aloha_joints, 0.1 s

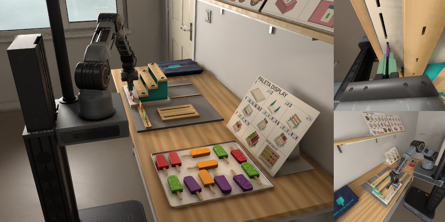R joints -67 54 85 -3 47 159, 263 465 84, 0 -10 -100, 100 1 0, 3. Torso joints 579. Base. Camera 67 -1210 775, 21 87 -45, 97 -25 -1
[-1.172, 0.937, 1.479, -0.050, 0.813, 2.768, 0.03, 0.579, 0.000, 0.000, 0.000]

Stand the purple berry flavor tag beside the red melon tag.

[-1.174, 0.946, 1.478, -0.050, 0.806, 2.770, 0.00, 0.579, 0.000, 0.000, 0.000]
